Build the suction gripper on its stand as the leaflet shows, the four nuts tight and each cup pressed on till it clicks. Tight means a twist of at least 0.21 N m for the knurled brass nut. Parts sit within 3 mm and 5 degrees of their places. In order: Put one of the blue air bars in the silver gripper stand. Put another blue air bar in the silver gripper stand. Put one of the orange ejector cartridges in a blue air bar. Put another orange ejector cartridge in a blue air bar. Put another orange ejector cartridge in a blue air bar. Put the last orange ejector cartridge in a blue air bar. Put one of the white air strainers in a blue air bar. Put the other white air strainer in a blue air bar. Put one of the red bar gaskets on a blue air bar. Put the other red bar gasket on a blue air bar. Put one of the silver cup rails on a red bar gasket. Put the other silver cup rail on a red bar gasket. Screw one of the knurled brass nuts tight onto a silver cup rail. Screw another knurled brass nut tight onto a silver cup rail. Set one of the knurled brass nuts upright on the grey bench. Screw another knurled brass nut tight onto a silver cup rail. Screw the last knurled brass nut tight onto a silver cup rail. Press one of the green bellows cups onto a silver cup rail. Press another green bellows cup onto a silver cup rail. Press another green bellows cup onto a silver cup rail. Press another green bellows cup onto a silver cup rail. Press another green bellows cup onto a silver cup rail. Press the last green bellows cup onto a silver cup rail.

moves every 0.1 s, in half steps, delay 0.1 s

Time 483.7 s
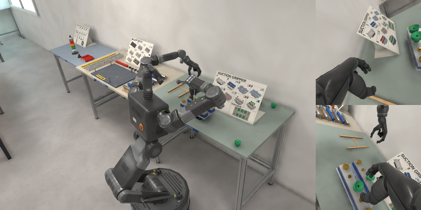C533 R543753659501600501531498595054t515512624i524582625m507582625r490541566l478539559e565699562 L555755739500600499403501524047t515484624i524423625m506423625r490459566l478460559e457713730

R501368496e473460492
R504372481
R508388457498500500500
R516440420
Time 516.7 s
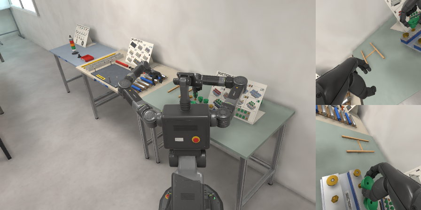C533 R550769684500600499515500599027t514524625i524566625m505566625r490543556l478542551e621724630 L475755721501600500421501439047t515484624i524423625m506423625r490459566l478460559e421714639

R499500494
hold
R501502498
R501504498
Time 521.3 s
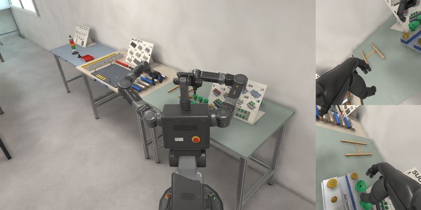C533 R549759683500600501515499599055t515512624i524582626m506582625r490540565l478540558e620720629 L475755721501600500421501439047t515484624i524423625m506423625r490459566l478460559e421714639

Rl501499501
hold
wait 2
Ri499501500m500499500
Rt500495501i498507501m499490497
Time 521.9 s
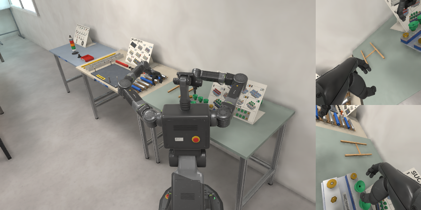C533 R549758683500600501515499599055t515512624i524582626m506582625r490540566l479539559e620719629 L475755721501600500421501439047t515484624i524423625m506423625r490459566l478460559e421714639

Rt500486501i495516501m499471480
Rt500480500i494520499m500465461
Rt500481498i493516497m501474456
Ri496508497m501489470
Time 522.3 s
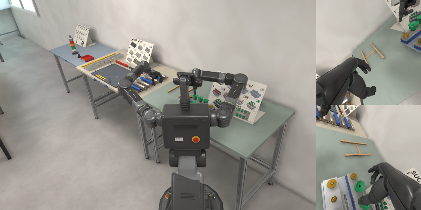C533 R549758683500600501515499599064t515496625i518600626m505549597r490540566l479539559e620719629 L475755721501600500421501439047t515484624i524423625m506423625r490459566l478460559e421714639

hold
Rm500500495
hold
hold
hold
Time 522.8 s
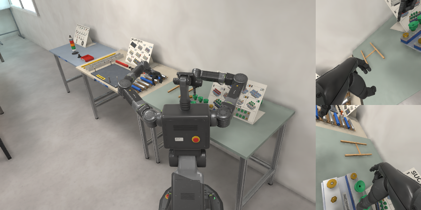C533 R549758683500600501515499599072t515488623i515606624m506544574r490540566l479539559e620719629 L475755721501600500421501439047t515484624i524423625m506423625r490459566l478460559e421714639

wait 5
R501492498t501503501i500498501
R501466498t500511502i499488502
R501434498t500516502i499482502
R503402497499500504500
R506380499499502506500t500509500i500490500e490450486
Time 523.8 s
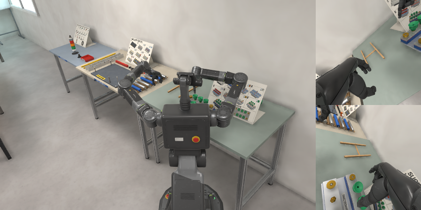C533 R550752683500600501515499599057t515497625i515594626m506544574r490540566l479539559e619716628 L475755721501600500421500439047t515484624i524423625m506423625r490459566l478460559e421714639

R519368502502502508500t500508499i500497499e497446478
R538372503502502510500t500508500i500497500e504454474
R577408512503504512500t500503500i500496500e533482467
R614448520503504512500t500499500i500498500
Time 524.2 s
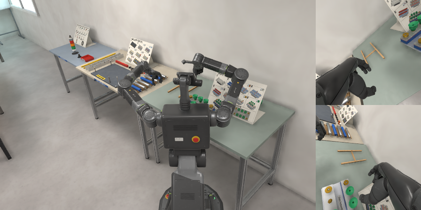C533 R553727684494600502516499599041t515509625i515585625m506544574r490540566l479539559e619706624 L475755721501600500421501439047t515484624i524423625m506423625r490459566l478460559e421714639

R638484525503504512500t500507499i501491499m500500499r500500499l500500499
R641506524501504512500t500499500i500499500m500499500r499500500l500500501
R639512524503504512500t500503500i500495500l500500501
R639512524503504512500t500499500i500503500r500500501l500500501e557536454
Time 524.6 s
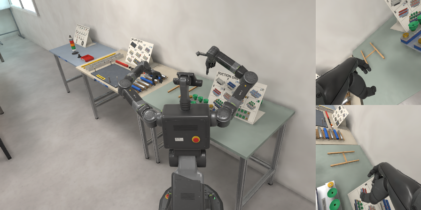C533 R578721689486599503519500598033t515513624i515579625m506544574r490540565l479539559e632711616 L476755721501600500420500439047t515484624i524423625m506423625r490459566l478460559e421714639

R639512524503504514500i500502500
R639512522503504514500m500501500
R637514521505504513500
R637514515505504511500
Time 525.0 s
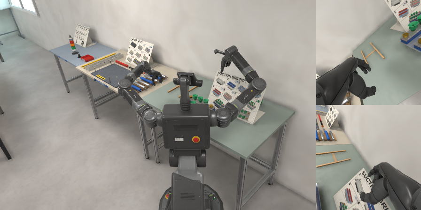C533 R607724695476597505522500598035t515512624i515581625m506543574r490540566l479539560e642719607 L476755721501600500421501439047t515484624i524423625m506423625r490459566l478460559e421714639

R639516498503504512500e524520470
R637516480503504514500e526518463
R632516460505506513500e530520454
R628518449505506513500e528522452
